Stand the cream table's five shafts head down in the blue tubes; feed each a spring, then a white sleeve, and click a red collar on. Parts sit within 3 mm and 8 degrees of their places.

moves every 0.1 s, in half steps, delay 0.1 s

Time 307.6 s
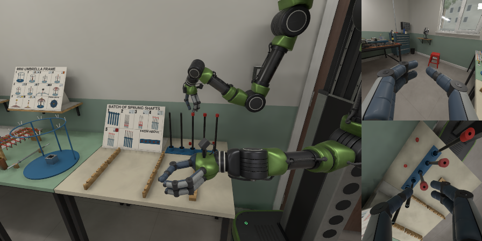C524 R514587493510599498553493415035t500474646i512526647m488526646e592573475 L490582336413508451451503587016t500517646i512484647m488484646e632577366

R489512575497558503500
R489540578499564504500
R491562571499566504500
R492578558500568503500
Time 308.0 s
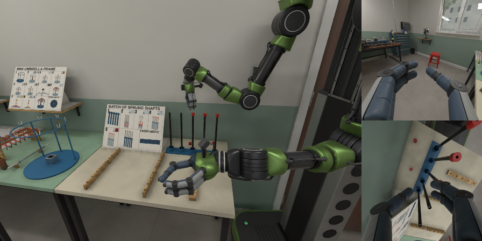C524 R511591504507600493521492403035t500474646i512526647m488526646e588571479 L490582336413508451451503587016t500517646i512484647m488484646e632577366

R494588545500568503500
R495596535501568504500
R494600528501568504500
R494602523501568504500
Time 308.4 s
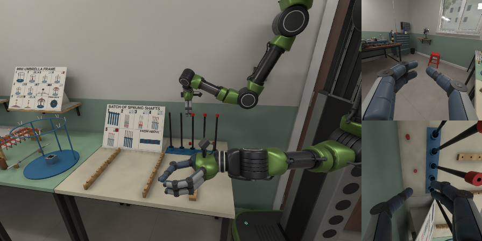C524 R510607511502600491483491402035t500474646i512526647m488526646e588571481 L490582336413508451451503587016t500517646i512484647m488484646e632577366

R495602518500568503500
R496602515500568503500
R498600516500568503500
R500596514500568503500
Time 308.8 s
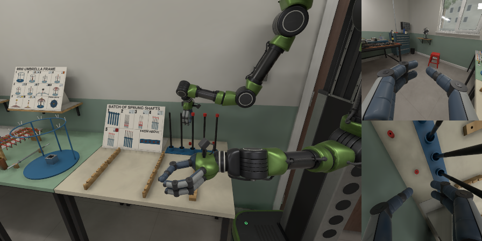C524 R509624514497600491447491416035t500474646i512526647m488526646e585570483 L490582336413508451451503587016t500517646i512484647m488484646e632577366

R501592513500568503500
R506584509500568500500
R508576506500568500500
R517566500500568500500
